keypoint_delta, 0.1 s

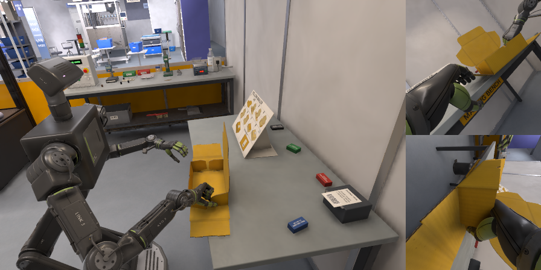R -5 721 734, 78 63 7, -9 0 100, 0, tips 15 35 124, 17 46 124, 7 45 63, -10 43 56, -22 42 51. L -182 721 1093, 65 67 -36, -58 74 35, 60, tips 15 -10 125, 21 -84 125, 4 -84 125, -13 -85 122, -28 -87 109. Base. Camera 1530, -4 47 88, 100 8 0

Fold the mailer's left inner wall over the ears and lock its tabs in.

R500506500500499499500499499t512535481i506473484m500500500r500499500l500500500 L539504514497503499500496493t500500500i500501500r500500500l500501500 B500500500
